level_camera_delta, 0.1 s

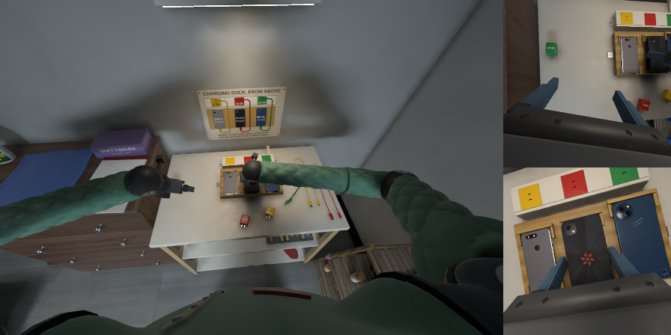R -2 747 542, -5 89 46, 100 0 10, 76. L -289 609 400, 7 88 47, 99 0 -16, 102. Base. Head -6 50. Camera 1611, 0 77 64, 100 0 0

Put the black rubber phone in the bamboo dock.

R500502500500500500490 L500500500 B500500500
